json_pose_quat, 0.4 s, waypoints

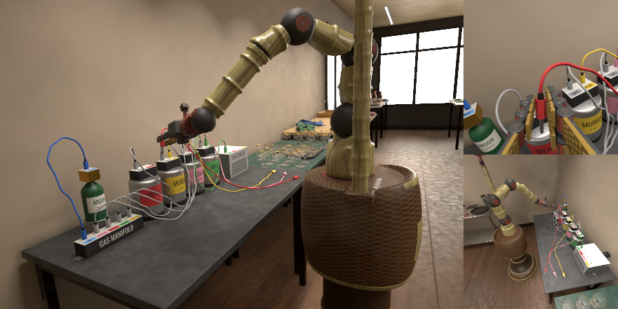R 679 232 1094, 91 -29 -30, -36 -91 -21, 16. Base. Camera -141 1105 1265, 50 -84 -21, -87 -50 -6
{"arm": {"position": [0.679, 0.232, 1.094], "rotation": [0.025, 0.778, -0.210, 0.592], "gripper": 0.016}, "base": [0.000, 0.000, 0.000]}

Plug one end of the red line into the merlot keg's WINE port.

{"arm": {"position": [0.789, 0.211, 1.107], "rotation": [0.031, 0.713, -0.037, 0.700], "gripper": 0.000}, "base": [0.000, -0.001, -0.001]}
